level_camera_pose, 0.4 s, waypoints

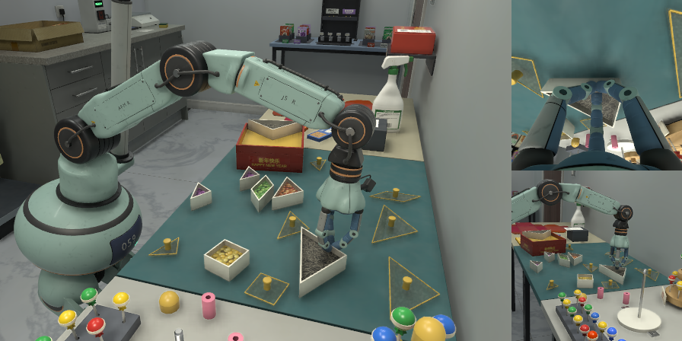R 157 497 668, -9 99 -8, 15 -6 -99, 0, tips 0 -7 146, 6 3 146, -9 5 147. Base. Camera 537, 0 44 90, 100 0 0
R539624417491599492515494401000t500500500i500500500m500500500 B500500500

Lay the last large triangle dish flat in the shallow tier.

R539614421492599492525495403000t500508496i489494493m513492492
